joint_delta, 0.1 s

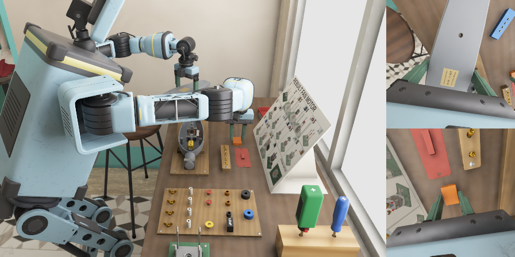R joints 118 23 -105 62 -84 77 -14, 636 -196 16, -2 -1 -100, -80 60 1, 36. L joints 120 22 -87 76 -90 93 -114, 597 122 126, 0 0 -100, 22 -98 0, 100. Torso joints 375. Base. Camera -176 -1043 716, 50 71 -49, 82 -57 0

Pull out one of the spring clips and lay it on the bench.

R527516506547505522527487 L500500500500500500500490 B500500500
